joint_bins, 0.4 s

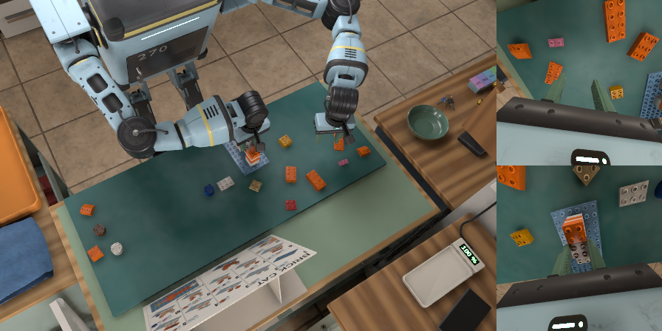R joints 96 -2 -84 82 -105 93 -98, 427 96 883, -4 2 -100, 2 -100 -2, 30. L joints 103 50 -88 89 -96 85 -166, 541 319 894, 0 1 -100, -42 -91 -1, 49. Torso joints 439. Base. Camera 981 -294 2019, -38 27 -88, 51 86 4

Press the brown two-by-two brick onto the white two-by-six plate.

130 127 127 131 127 130 131 42 128 128 128 128 128 128 128 113 128 128 128 128
